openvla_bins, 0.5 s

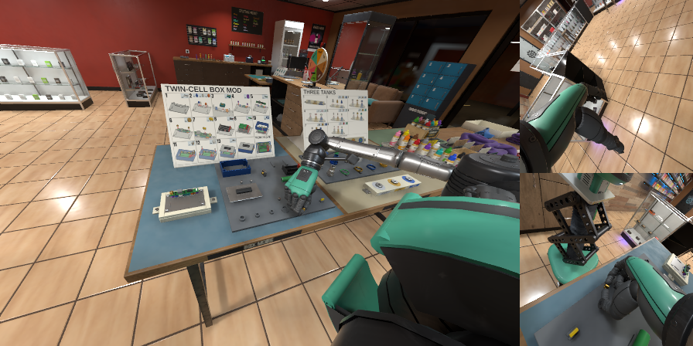R 130 120 533, 3 88 47, -64 38 -67, 2, tips 18 34 106, 18 58 108, 7 44 74, -10 40 66, -22 39 59. L -550 46 29, -9 81 59, 95 25 -20, 96, tips 15 12 123, 21 -106 124, 4 -106 125, -13 -107 122, -28 -104 102. Base. Head -40 30. Camera 400, 9 -81 -58

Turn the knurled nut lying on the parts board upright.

128 128 128 128 128 128 1 129 129 127 128 125 127 128 128 127 128 128 126 128 128 127 128 128 128 128 128 128 255 128 128 128 128 128 128 128 128 128 128 128 128 128 128 128 128 128 128 128 128
